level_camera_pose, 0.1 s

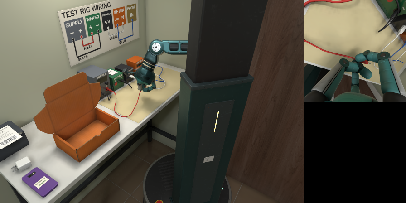R -57 577 935, -18 93 32, 51 -19 84, 16, tips 0 29 106, 8 5 135, -9 5 135. Base. Camera 641, -1 57 82, 100 1 0
R486644484482593532551481584016t500500500i500500500m500500500 B500500500

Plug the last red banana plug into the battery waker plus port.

R482644486466589532530478593001i492495494m508495494
